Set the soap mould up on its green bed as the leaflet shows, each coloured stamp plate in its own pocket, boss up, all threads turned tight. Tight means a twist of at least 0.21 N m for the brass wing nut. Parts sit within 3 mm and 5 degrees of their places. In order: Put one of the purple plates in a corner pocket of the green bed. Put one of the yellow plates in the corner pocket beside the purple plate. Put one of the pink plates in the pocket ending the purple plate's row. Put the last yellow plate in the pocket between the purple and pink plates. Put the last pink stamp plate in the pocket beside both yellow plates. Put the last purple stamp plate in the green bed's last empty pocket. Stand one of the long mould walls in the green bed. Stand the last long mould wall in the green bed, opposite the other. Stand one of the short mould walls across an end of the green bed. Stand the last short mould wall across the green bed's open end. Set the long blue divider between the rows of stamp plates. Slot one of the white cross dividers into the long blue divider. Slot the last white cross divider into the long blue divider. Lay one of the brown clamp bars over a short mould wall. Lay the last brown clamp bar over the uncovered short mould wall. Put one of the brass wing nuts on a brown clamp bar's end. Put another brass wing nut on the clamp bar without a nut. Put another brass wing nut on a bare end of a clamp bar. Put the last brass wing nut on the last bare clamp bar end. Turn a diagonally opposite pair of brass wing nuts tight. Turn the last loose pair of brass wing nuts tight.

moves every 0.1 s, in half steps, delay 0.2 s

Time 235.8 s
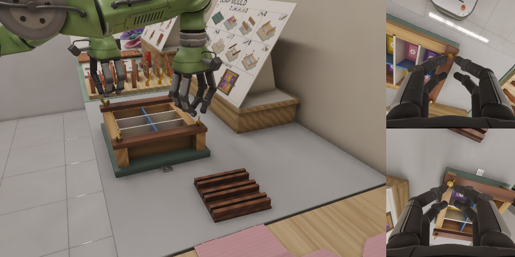C527 R499571416500600500421500439013t519486647i518515647m482514646r482486646e434509373 L440570449500600500433500574013t519514646i518485646m482486647r482514647e368535438

R495498480500378500500 L478510498500378500500
R500500479500378500500 L482522496500394500500
R504512482500380500500 L496526498500478500500
R508524486500396500500 L510522501500568500500
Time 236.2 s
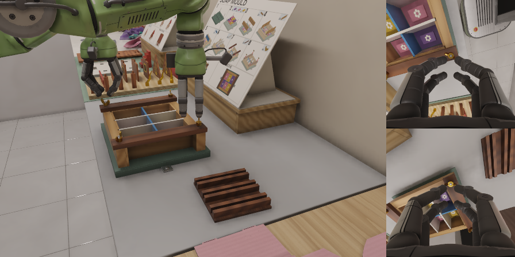C527 R498571412500600500510500400013t519486647i518515647m482514646r482486646e432507371 L436571450500600500401500483013t519514646i518485646m482486647r482514647e365537437

R501526497500478500500 L516512500500612500500
R493520508500566500500 L516504496500622500500
R490510515500612500500 L514500492500622500500i500501500
R493502516500622500500 L512498489500622500500
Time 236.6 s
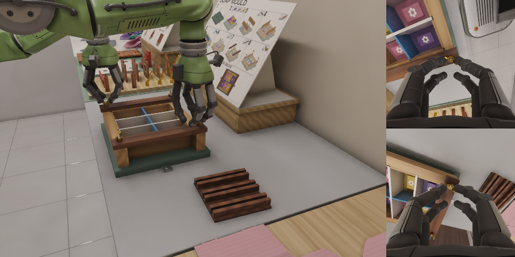C527 R499575410500600500564500423013t519486647i518515647m482514646r482486646e432507370 L437576450500600500400500508014t519515646i518485646m482486647r482514647e365539437

R498500517500622500500 L510498485500622500500t499500501
R501500518500622500500 L506500483500622500500i500502500
R504498516500622500500t500501499 L504498482500622500500
R508498514500622500500 L498498480500622500500t500499500i500503500
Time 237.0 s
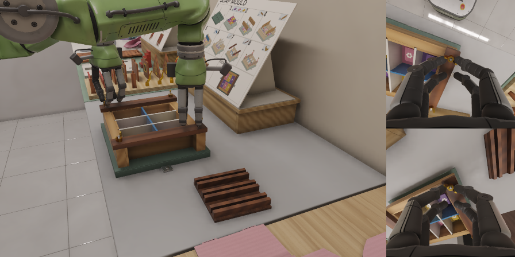C527 R498576413500600500485500401014t519485647i518515647m482514646r482486646e433510372 L440576448500600500444500583014t519515647i518484647m482486647r482514647e368536437

R512498509500622500500 L495498482500620500500t500499499
R513498506500622500500 L492500482499622498500
R515498503500622500500t500502500 L487500485499622498500t500499499
R516498500500622500500 L484498488500622500500
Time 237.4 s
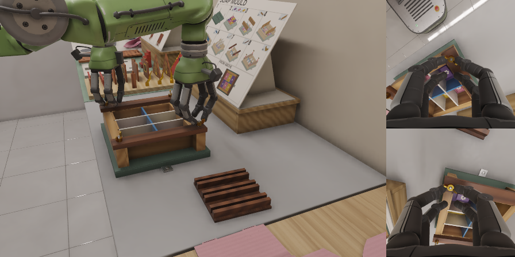C527 R500576416500600500413500450014t518485647i518515647m482514646r482486646e435511374 L441576444499600500529500596014t518515647i518485647m482486647r482514647e367534437

R516498496499622498500 L483498491502620499500
R513498490499622498500t500503499 L483498494500612500500t500498499
R511498487502622499500 L488498495500572500500
R508498486502614499500 L495500498i500502499
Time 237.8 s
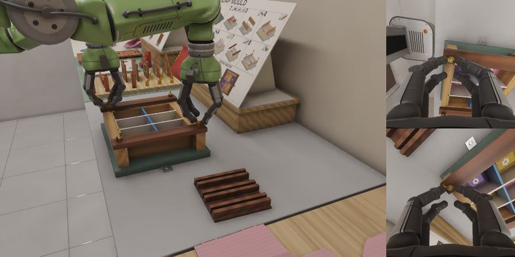C527 R504576417500600500407500537014t518485647i518515647m482514646r482486646e438511375 L438576441500600500593500537014t518515647i518485647m482486647r482514647e363532436

R504498491500572500500
R500498496500526500500 L497498499500500500500
R497498499 Lt500499500
Rt500503499i500499500
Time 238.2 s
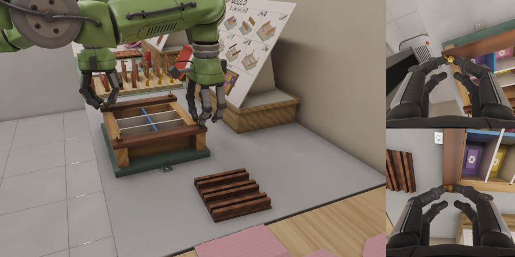C527 R506576414500600500457500590014t518485647i518515647m482514646r482486646e440512374 L437576441500600500600500506013t518514646i518485647m482486647r482514647e362531436

Li500502499
hold
Lt500498500
Rt501503499i500499499 Li500502499
R497498502500492500500 L500498500500492500500
R494492506500452500500 L507492501500450500500
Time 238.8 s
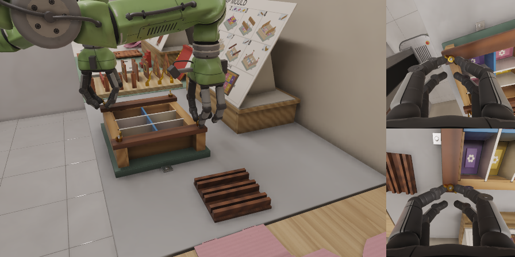C527 R506576414500600500458500591013t518485647i518515647m482514646r482486646e440512374 L437576441500600500600500505013t519515647i518486647m482486647r482514647e362531436

R490484510500406500500 L514486504500406500500
R484480509500384500500 L515482510500384500500i500501500
R481482506500378500500t500499500 L513482511500380500500t500501500i500499501
R481482504499378498500 L510482513502378499500
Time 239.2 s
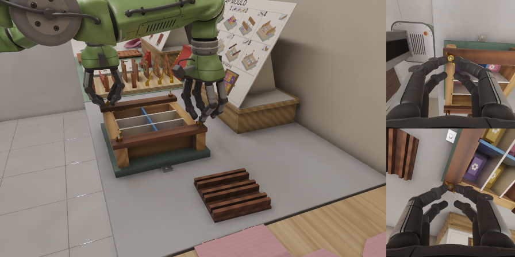C527 R505574416500600500422500563010t519488646i518514646m482514646r482486646e439511375 L439574442499600500587501549010t519513647i518487646m482486647r482514647e364531436

R480482502500378500500t499498500 L506482515502378499500
R480488497500380500500 L503488517500380500500i500499500
R480496493500378500500 L499496519500380500500
R481500488498378501500 L494500517500378500500
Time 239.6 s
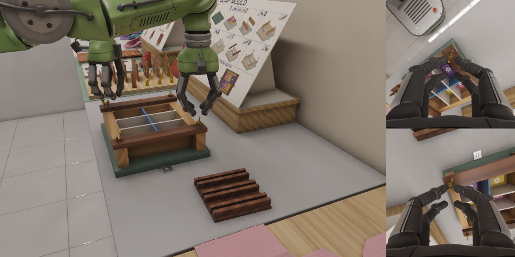C527 R501571417500600500402500478011t518486646i518514646m482514646r482486646e436511375 L441571445500600500516500599012t519514647i518486647m482486647r482514647e368533437

R485498486498378501500 L491498517500378500500
R490498483500380500500 L489498513500380500500
R494498481500380500500 L485500511500380500500
R496498481500378500500 L481500506500380500500
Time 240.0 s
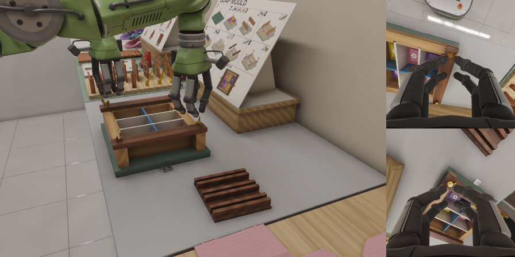C527 R498571414500600500456500410012t518486646i518514646m482514646r482486646e433510373 L440571449500600500433500574013t519514647i518485647m482486647r482514647e369535438

R499502482500378500500 L479500503500378500500
R504512482500378500500 L479510500500378500500
R506522483500394500500 L483524498500396500500
R502524495500478500500 L497526499500478500500
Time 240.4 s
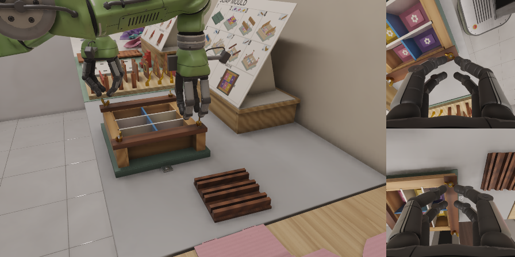C527 R498571411500600500532500405012t518486646i518514646m482514646r482486646e432508370 L437571450500600500400500505013t519514647i518485647m482486647r482514647e366536438

R493520508500568500500 L510520501500568500500
R491510517500612500500 L516512500500612500500
R494502517499622498500t501500501i500501501 L516502496500620500500
R498500517499622498500 L514498492502622499500
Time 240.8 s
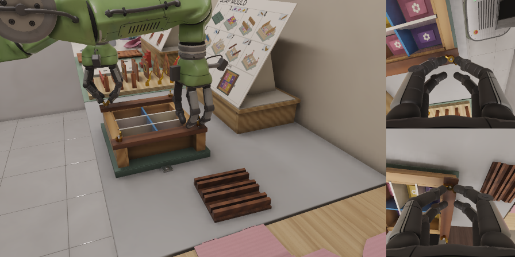C527 R498576411499600500540500408012t518485646i518514646m482514646r482486646e432509370 L437576450500600500400500497013t519514647i518485647m482486647r482514647e365539437

R503500517502622499500 L512500489502622499500
R506500515502622499500 L512500484500622500500
R510500513500622500500 L509500483498622501500i500502500
R514498508500622500500i500499500 L504498482500622500500
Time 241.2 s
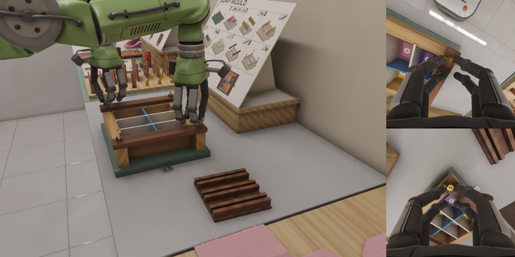C527 R498576414500600500463500407014t518485647i518515647m482514646r482486646e433512372 L440576449500600500427500568014t519514647i518484647m482486647r482514647e367537437

R515498506500622500500 L500498479499620498500i500503499
R517500502500622500500 L496500481500620500500
R517500497502622499500 L492500482500622500500t499500499
R515498494502622499500t500501499i500499499 L488498484500622500500
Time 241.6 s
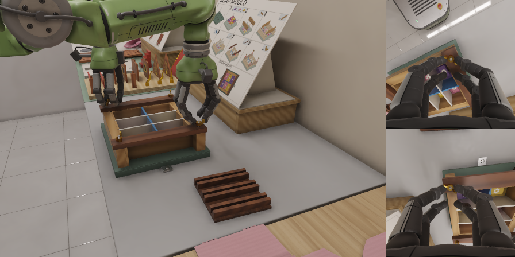C527 R501576417500600500402500481014t519485647i518515647m482514646r482486646e436512375 L441576445500600499519501598014t519515647i518485647m482486647r482514647e368535437

R513498490500622500500 L486498487499622498500i500503499
R511498487500620500500 L483498491499620498500
R508498486500604500500 L483498494500604500500t500499500
R500492496500522500500 L495492498502522499500i500504499
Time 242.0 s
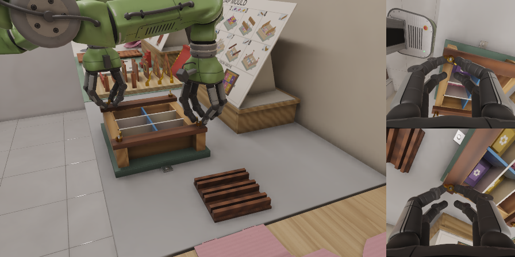C527 R505576416500600500417500556013t518485647i518515647m482514646r482486646e439512375 L439576442500600500583501556014t518515646i518485647m482486647r482514647e365532436

R491484508500434500500 L508484502502434499500
R484480512500388500500 L514482508500388500500t500499500
R483480510500378500500 L513482511500378500500i500501500
R481482506500378500500 L510482513500378500500i500498500
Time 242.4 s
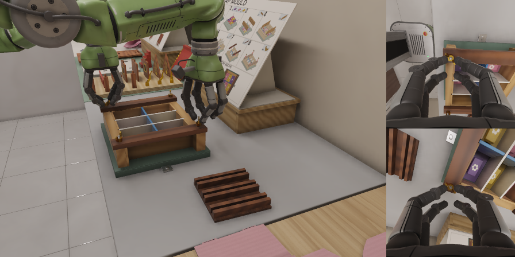C527 R505574416500600500422500563012t518486646i518515646m482514646r482486646e439512375 L439574442500600500587500549011t518514646i518487646m482486647r482514647e364531436

R480482502500378500500 L506482515500380500500
R479488496500378500500 L503490517500380500500
R480496493500378500500 L498496517500378500500
R482500489500378500500 L494498517500378500500
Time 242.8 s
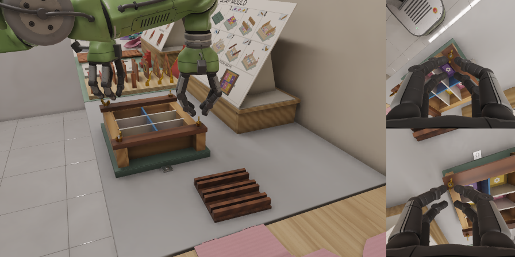C527 R502571417500600500401500490012t519486646i518514646m482514646r482486646e437511375 L441571444500600500527500596011t518514646i518487646m482486647r482514647e368533437

R487498485500378500500 L491498517500378500500
R490498483500380500500 L489498513500380500500
R492498482500380500500 L485500511500380500500
R495500480500378500500 L482500508500380500500
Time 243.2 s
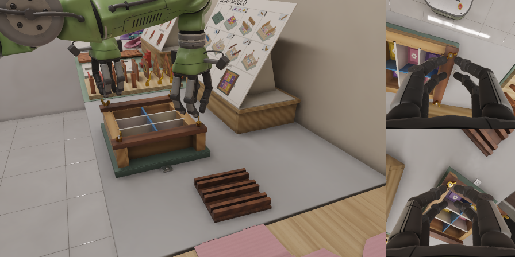C527 R498571414500600500456500410012t519486646i518514646m482514646r482486646e433511373 L440571449500600500433500574012t518514646i518486646m482486647r482514647e369535438

R501500481500378500500 L479502503500380500500
R504512482500380500500 L481510499500380500500
R506522483500388500500 L482522496500386500500
R506518490500428500500 L489516497500428500500
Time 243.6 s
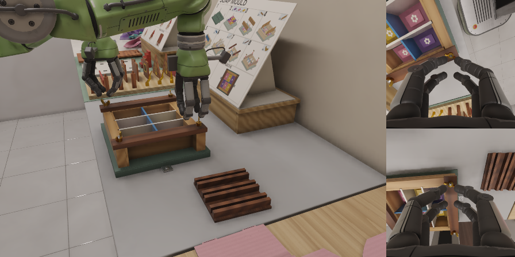C527 R498571411500600500532500405012t519486646i518514646m482514646r482486646e432509370 L437571450500600500400500505012t518514646i518486646m482486647r482514647e366536438

R501504497500472500500 L495506498500474500500
R497498499 L497500499
hold
R497498499
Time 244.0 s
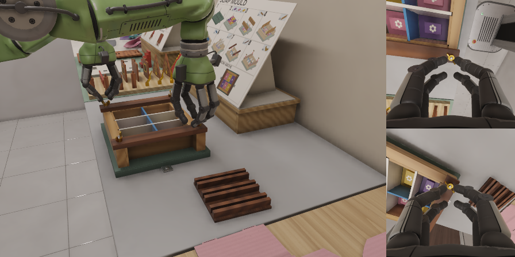C527 R499574409500600500577500436012t519486646i518514646m482514646r482486646e433509370 L435574450500600500412500453012t518514646i518486646m482486647r482514647e364539437

hold
R497504502500528500500 L503504501500526500500
R492512509500574500500 L510512501500574500500
R490512515500608500500 L516512500500608500500
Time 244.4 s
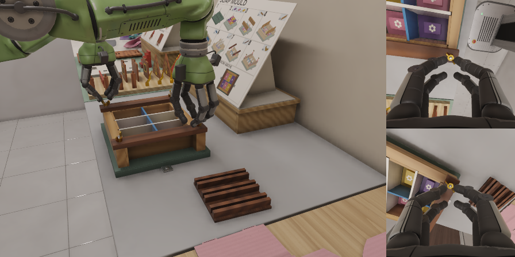C527 R499574409500600500575500434012t519486646i518514646m482514646r482486646e433509370 L435574450500600500411500455012t518514646i518486646m482486647r482514647e364539437

R491506517499620498500 L517506497500620500500
R495500516499622498500 L515500494500622500500i500500501
R500500516500622500500t500500501 L515500489500622500500
R504500516502622499500 L513500486501620497500i500501500
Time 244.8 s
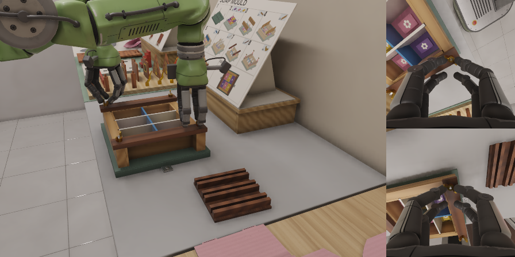C527 R497576412500600500507500400013t518486646i518515646m482514646r482486646e432512371 L438576450499600500405500530013t518514646i518485646m482486647r482514647e366538438

R508500514502622499500i500500501 L510498485499620498500t500500501
R510500510500622500500 L505498484500622500500i500502500
R514500508500622500500 L501500481500622500500
R516498505500622500500 L498500480500622500500
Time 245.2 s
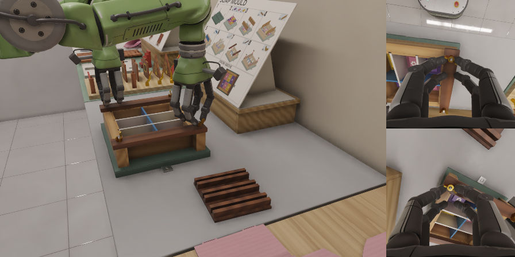C527 R499576416500600500427500432014t518485647i518515647m482514646r482486646e434513373 L441576447500600499464500593014t518515647i518484647m482486647r482514647e368536437

R516498500502622499500t501501499 L495498482500620500500t500500499i500502499
R516498496502622499500 L490498483499620498500
R516498491500622500500i500499499 L487498485499622498500i500503499
R514498488500622500500 L484498488502622499500i500503499
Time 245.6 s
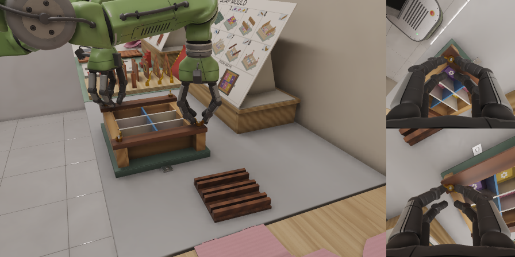C527 R503577417500600500401500515014t518485647i518515647m482514646r482486646e437513375 L441576443499600500550501587014t518515647i518484647m482486647r482514647e367534436

R510498485500622500500t500501499i500499499 L482498492502622499500
R504494491500568500500 L488496495500568500500t500499500
R495488503500472500500 L503488501500472500500i500504498
R487482510502404499500t500502500 L515482506499404498500
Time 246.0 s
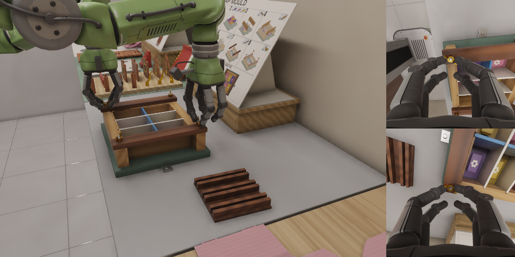C527 R506577415500600500446500584014t519485646i518515647m482514646r482486646e439513375 L438576441500600500598500519015t518515647i518484647m482486647r482514647e363532436

R483480510500382500500t500501500 L514480508499382498500
R482480508500378500500 L511482512500378500500i500499501
R480482505500378500500t500499500 L508482514500378500500i500498501
R478486498500378500500 L504486516500378500500
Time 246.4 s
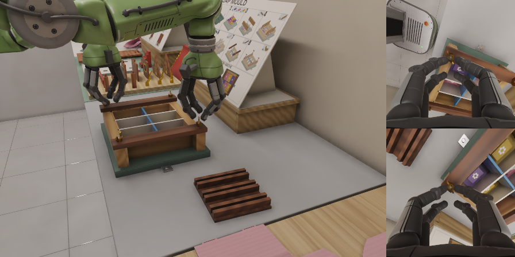C527 R504573416500600500406500534012t519486646i518514646m482514646r482486646e438512375 L440573443500600500566500575010t519514647i518488645m482486647r482514647e366532436

R481492495500378500500 L501492518500378500500
R481498490500378500500 L496498518500380500500
R483500487500378500500 L493500516498380501500
R487498485500380500500 L490500515498380501500
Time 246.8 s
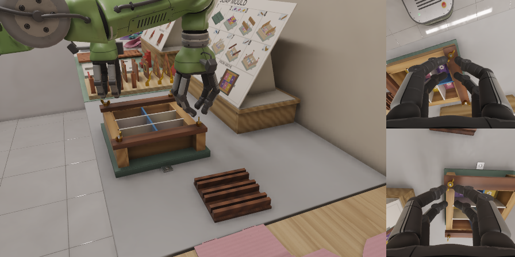C527 R500571416500600500415500448013t519485646i518514646m482514646r482486646e435512374 L441571446500600500482500598012t519514647i518486646m482486647r482514647e369534437

R490498483500380500500 L486498512500380500500
R495498482499378498500 L483498510502378499500
R498498480499378498500 L480500505500378500500
R503506480500378500500 L479506500500380500500
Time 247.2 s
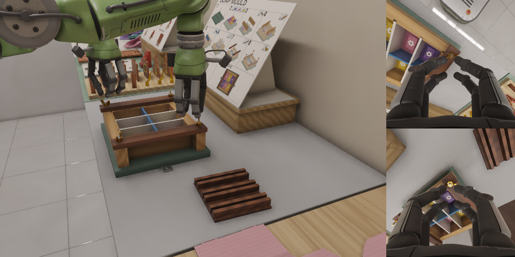C527 R497571413500600500487500401013t519485646i518514646m482514646r482486646e432512372 L439571449500600500412500548012t519514647i518486646m482486647r482514647e368536438

R508518482500378500500 L480518497500380500500
R506526490500432500500 L489526497500432500500
R497524502500526500500 L505524502500526500500
R491516512500596500500 L513516502500596500500
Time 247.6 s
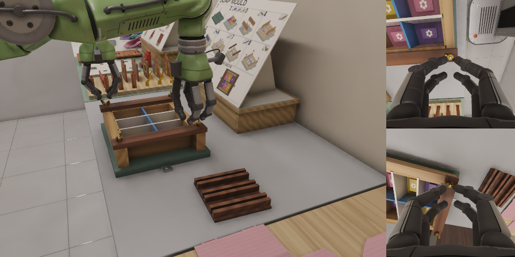C527 R499574409500600500567500425013t519485646i518514646m482514646r482486646e432510370 L435573449500600500406500465012t519514647i518486646m482486647r482514647e365538437

R492504518500620500500 L515506498500620500500
R496500518500622500500 L515500494500622500500
R500500516500622500500 L515500489500622500500
R504498516500622500500 L513500486500622500500
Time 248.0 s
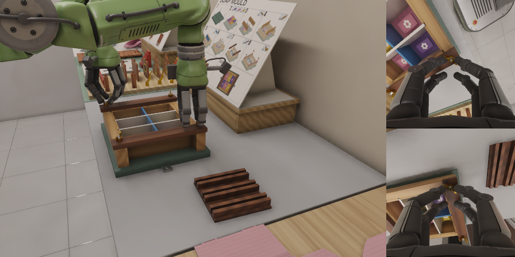C527 R498576412500600500507500400014t518485646i518515646m482514646r482486646e432513371 L438576450500600500405500530013t519514647i518485647m482486647r482514647e366539437

R508500514500622500500t500501501 L510500485500620500500
R511500512500622500500 L506498483500620500500
R514498508500622500500 L501498481502622499500
R515498503500622500500 L498498480499622498500
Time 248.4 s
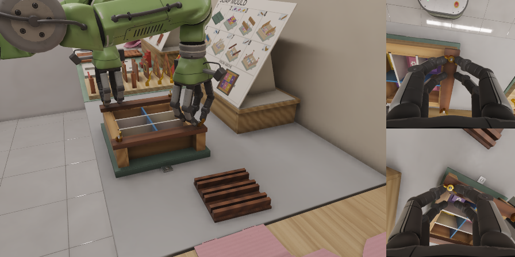C527 R499577416500600500426500432014t518485647i518515646m482514646r482486646e434514373 L441577447499600500463500593013t519515647i518485647m482486647r482514647e368536437

R516498500500622500500i500499500 L495500482500622500500
R517500497500620500500t501502499 L490500483500622500500i500502500
R517500493500622500500 L487498485500622500500t499500500
R512498489500622500500i500499500 L484498488499620498500
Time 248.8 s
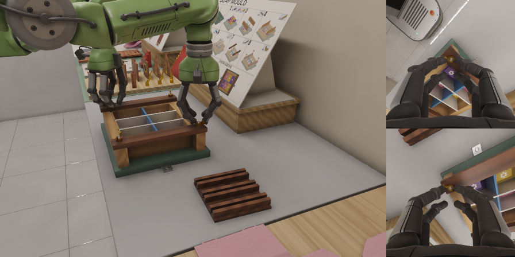C527 R502577417500600500400500504014t518485647i518515646m482514646r482486646e437513375 L441577444500600500540500592014t519514647i518485647m482486647r482514647e367534436

R510498485499622498500 L482500492499620498500
R506498487499596498500 L485498494500596500500
R501498493502548499500 L491498496500548500500i500503499
hold
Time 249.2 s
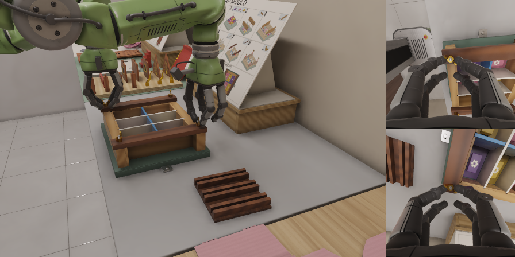C527 R506577415500600500448500585013t519486647i518515647m482514646r482486646e440513375 L438577441500600500598500517014t518515647i518485647m482486647r482514647e363532436

Rt500501499
hold
R495494503500472500500 L503496501500474500500
R491488508500426500500 L510488501500426500500
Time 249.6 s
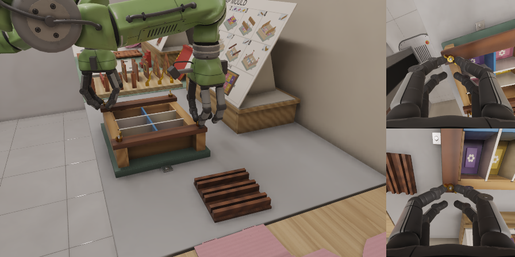C527 R506577414500600500458500591013t519485647i518515647m482514646r482486646e440514374 L437577441500600500600500506013t518515647i518485647m482486647r482514647e362532436

R487482510500392500500 L515482506502392499500i500502499
R484482509499380498500 L512482509500380500500t501500500i500500499
R482482508499378498500t500499500 L510482513500378500500i500499500
R480482505498378501500 L508482514500378500500i500498501
